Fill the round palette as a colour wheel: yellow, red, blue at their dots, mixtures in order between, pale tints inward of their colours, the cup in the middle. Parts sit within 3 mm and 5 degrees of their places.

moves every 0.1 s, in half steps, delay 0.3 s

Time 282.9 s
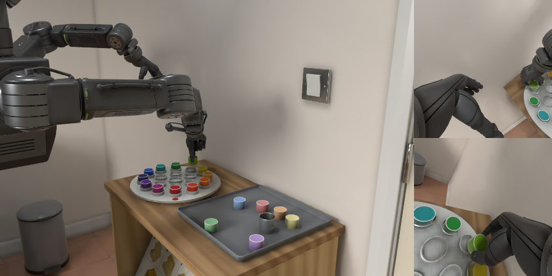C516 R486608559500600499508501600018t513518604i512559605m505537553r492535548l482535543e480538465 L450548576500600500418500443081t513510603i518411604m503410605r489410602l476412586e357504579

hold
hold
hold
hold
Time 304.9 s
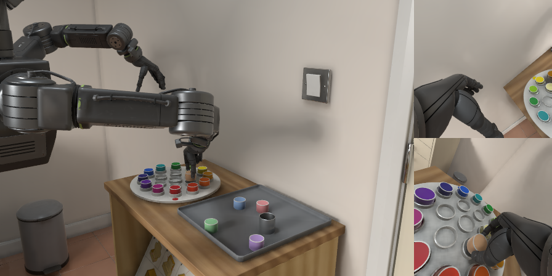C516 R486611531500600500466500594018t513518605i513560606m505537553r491536547l482535543e491543439 L451548576500600500418500443081t513510603i518411604m503410605r489410602l476412586e357505579

R499506497
R499514497
R499520497
R499522497
R499520497
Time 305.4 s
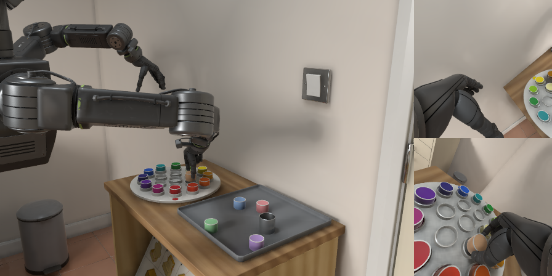C516 R486611530500600500466500594018t513518605i513560606m505537553r491536547l482535543e491543439 L451548576500600500418500443081t513510603i518411604m503410605r489410602l476412586e357505579

hold
hold
hold
hold
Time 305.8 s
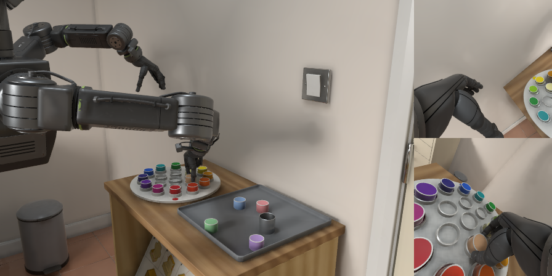C516 R486614530499600500466500594018t513518605i513560606m505537553r491536547l482535543e490546440 L451548576500600500418500443081t513510603i518411604m503410605r489410602l476412586e357505579

hold
R499502497t501506499i501494499
Rt499500500i500500501
Rt500499500i500501500
R499500497t500498500i500501500
R501488496t500498500i500502499
R503476493t500497500i500503500
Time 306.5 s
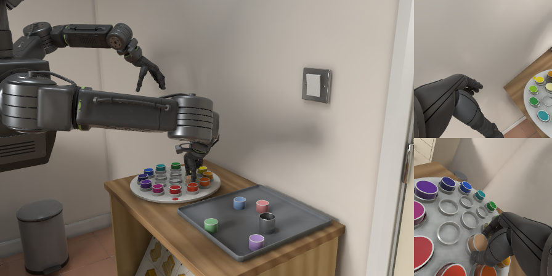C516 R486615530500600500466500594019t512517605i512561606m505537553r491536547l482535543e490546440 L451548576500600500418500443081t513510603i518411604m503410605r489410602l476412586e357505579

R515460484500502500500t500495500i500506500m500499504r500500501l500500501
R529450471500504500500m500500505r500498505l500498504
R555450449500510500500t500498500i500502500m500500505l500499503e512472449
R579458428500516500500m500500505r500499503e512476432
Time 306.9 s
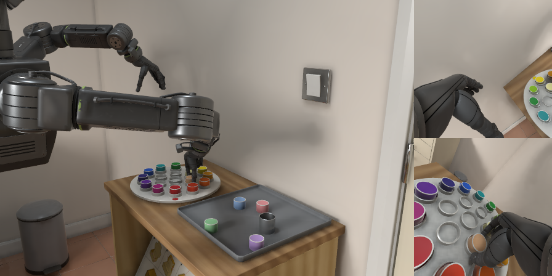C516 R487614530500600500466500594023t512515605i512564606m505537553r491536547l482535543e491546439 L451548576500600500418500443081t513510603i518411604m503410605r489410602l476412586e357505579

R596472412500522500500m500500504r500500502l501499503e511482425
R604486404500526500500m500500503
R606494403500530500500r500500502
R607498401501532498500m500500501r500500502l500500501
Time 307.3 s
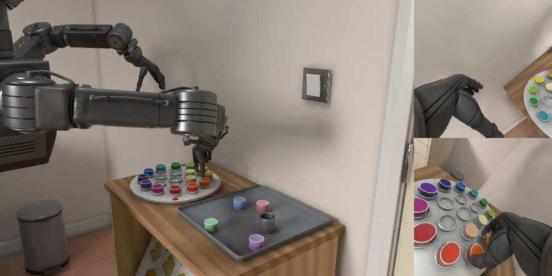C516 R495607523500600500471500596028t512512605i512567606m505537560r491534552l481534546e492542433 L451548576500600500418500443081t513510603i518411604m503410605r489410602l476412586e357505579

R607498401501532498500l500500501
R607500401500532500500e494500439
R606500403500530500500r500500501
R605504404498528499500
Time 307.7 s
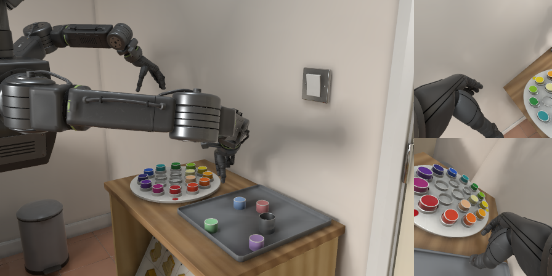C516 R512606508500600500486500599028t512512605i512567606m505537562r491534554l482533549e493541420 L451548576500600500418500443081t513510603i518411604m503410605r489410602l476412586e357505579

R595512415498522499500
R579520426499518497500
R556528447
R536528465
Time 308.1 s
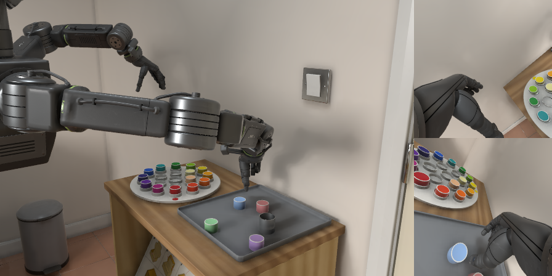C516 R529606493500600500502500600028t512512605i512567606m505537562r491534555l482532550e492541411 L451548576500600500418500443081t513510603i518411604m503410605r489410602l476412586e357504579

R516522481
R506512491500502500500
hold
hold
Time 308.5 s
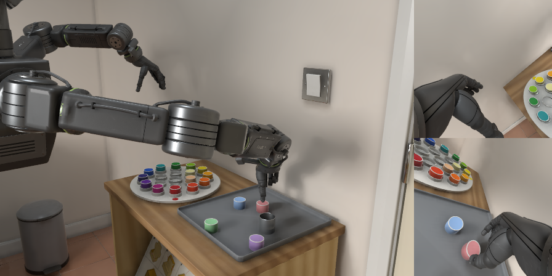C516 R538610485500600500508500600028t512512605i512567606m505537562r491534555l482532550e492544408 L451548576500600500418500443081t513510603i518411604m503410605r489410602l476412586e357504579

hold
hold
hold
R497498501
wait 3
R497508501
R497520501
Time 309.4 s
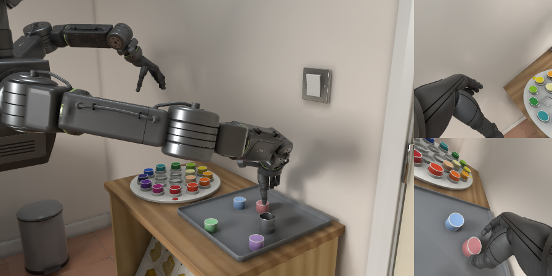C516 R538611485500600500508500600028t512512605i512567606m505537562r491534555l482532550e491545409 L451548576500600500418500443081t513510603i518411604m503410605r489410602l476412586e357504579

R498528499
R496528499
R496520499
hold
hold
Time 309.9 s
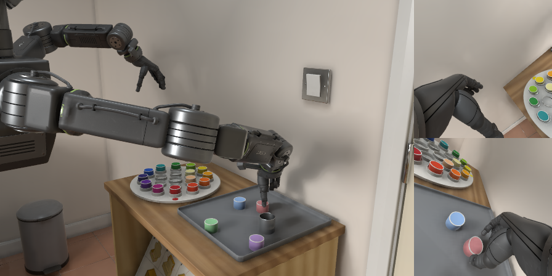C516 R538614485500600500508500600028t512512605i512567606m505537562r491534555l482532550e491547409 L451548576500600500418500443081t513510603i518411604m503410605r489410602l476412586e357504579

hold
R498500499
hold
hold
